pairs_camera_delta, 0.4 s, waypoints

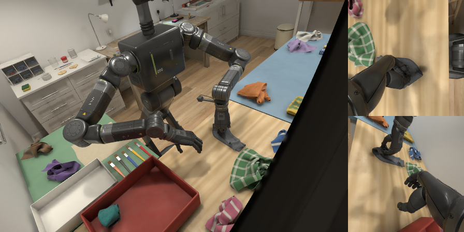R 68 147 906, 22 74 63, 96 -26 -4, 59, tips 15 10 124, 21 84 125, 4 84 125, -13 85 122, -27 87 110. L 246 46 1083, 26 28 93, 8 -96 27, 0, tips 15 -42 123, 21 -57 125, 4 -56 125, -13 -51 122, -28 -54 109. Base. Camera 1619, -17 -75 -64

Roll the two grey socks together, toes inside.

R: position x=+0 y=+0 z=+0 rotation rx=-0.1 ry=+0.0 rz=+0.0 grip=-1 thumb thumb_x=+0 thumb_y=+0 thumb_z=+0 index index_x=+0 index_y=+0 index_z=+0 middle middle_x=+0 middle_y=+0 middle_z=+0 ring ring_x=+0 ring_y=+0 ring_z=+0 little little_x=+0 little_y=+0 little_z=+0 | L: position x=+1 y=-10 z=-1 rotation rx=+9.5 ry=-0.5 rz=-3.0 thumb thumb_x=+1 thumb_y=-10 thumb_z=-4 index index_x=-1 index_y=+8 index_z=-3 middle middle_x=+0 middle_y=+3 middle_z=-1 ring ring_x=+0 ring_y=-1 ring_z=+0 little little_x=+1 little_y=+0 little_z=+0 | base forward=+0 left=+0 turn_left=+0.0
